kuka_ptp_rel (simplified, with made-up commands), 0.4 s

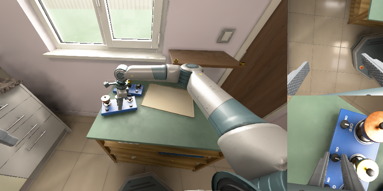R joints 85 12 -91 90 -89 76 -24, 590 81 839, -4 22 -97, 98 19 0, 29. L joints -3 88 33 133 111 -113 47, 331 467 1025, 0 0 -100, 0 -100 0, 128. Torso joints 624. Base. Head -10 43. Camera 136 -11 1354, 72 -12 -69, -17 -99 0

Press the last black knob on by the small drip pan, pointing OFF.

R: PTP_REL {A1 3.57, A2 1.77, A3 2.22, A4 4.53, A5 2.96, A6 2.80, A7 2.95}
L: PTP_REL {A1 0.04, A2 -0.06, A3 0.05, A4 0.05, A5 0.02, A6 -0.08, A7 0.04}
